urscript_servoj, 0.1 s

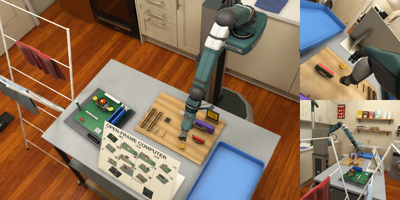R joints 90 49 93 0 0, 75 -642 104, 0 -1 -100, 0 -100 1, 63, tips 15 10 124, 21 88 125, 4 88 125. Torso joints 750. Base. Camera 451 -1330 1547, -37 43 -82, 83 55 -9
servoj([1.5708, 0.8515, 1.6305, 0.0036, 0.0002])
rq_move(87)
set_thumb([0.015, 0.010, 0.124])
set_index([0.021, 0.088, 0.125])
set_middle([0.004, 0.088, 0.125])
set_torso([0.750])
set_base([0.000, 0.000, 0.0000])

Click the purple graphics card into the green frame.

servoj([1.5660, 0.7538, 1.8408, -0.1010, -0.0057])
rq_move(138)
set_thumb([0.015, 0.018, 0.124])
set_index([0.021, 0.076, 0.125])
set_middle([0.004, 0.077, 0.125])
